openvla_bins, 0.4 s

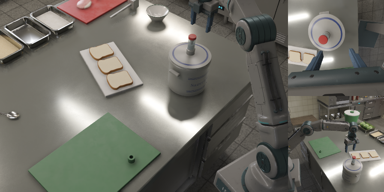R 230 -288 1386, 0 70 71, 68 52 -51, 68. Base. Camera 1159, 0 -70 -71

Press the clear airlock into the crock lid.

done
